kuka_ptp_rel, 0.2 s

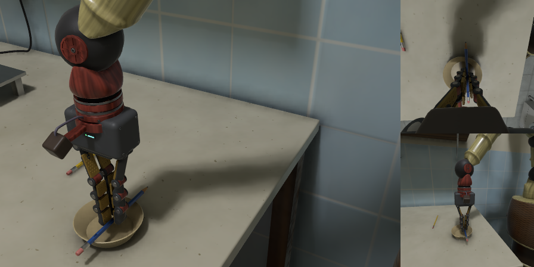R joints -58 22 35 84 0 38 103, 341 505 45, 0 0 -100, -71 -71 0, 6. Torso joints 220. Camera -210 516 515, 82 -22 -53, -27 -96 -1

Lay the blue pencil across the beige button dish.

PTP_REL {A1 -0.06, A2 0.09, A3 -0.01, A4 -0.06, A5 -0.03, A6 0.03, A7 0.06}
GRIP(25.0)
